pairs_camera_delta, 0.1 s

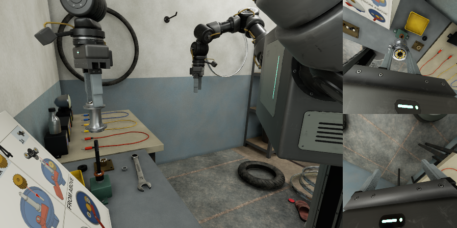R 145 -138 1045, -1 97 26, -29 25 -92, 110. L -181 -33 449, 0 97 26, -62 -21 76, 35. Camera 1146, 1 -97 -26

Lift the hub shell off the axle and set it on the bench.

R: position x=+0 y=+0 z=-1 rotation rx=+0.0 ry=+0.1 rz=+0.0 | L: position x=+24 y=+26 z=-8 rotation rx=+0.0 ry=+1.7 rz=+0.4 grip=-10
